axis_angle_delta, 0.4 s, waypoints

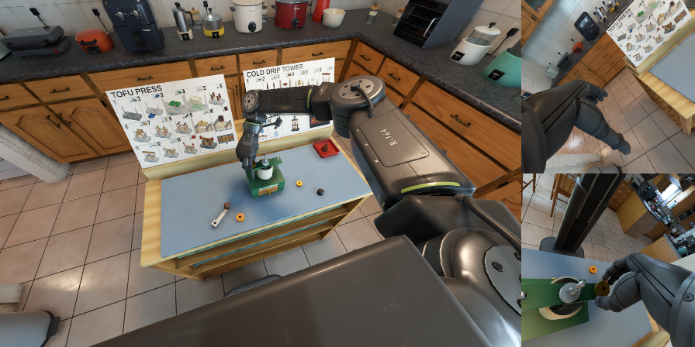R 515 -107 969, 0 0 -100, -80 60 0, 29, tips 13 19 104, 20 60 105, 5 60 105, -8 33 55, -18 33 50. L 326 489 1186, 0 0 -100, -100 0 0, 81, tips 13 10 103, 18 -89 104, 3 -89 105, -11 -90 102, -24 -88 86. Base. Head -17 54. Camera 123 -20 1466, 55 -17 -81, -29 -96 0

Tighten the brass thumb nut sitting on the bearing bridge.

right position: 0.0 -0.3 0.0; rotation: -0.04 0.07 -1.00 1.1; gripper: 2.2; thumb: 0.0 0.0 0.0; index: 0.0 -0.7 0.0; middle: 0.1 -0.7 0.0; little: 0.0 -0.1 0.0
left rotation: 0.74 -0.67 -0.11 0.1
base: 0.0 0.0 0.0
head: 0.2 -0.1
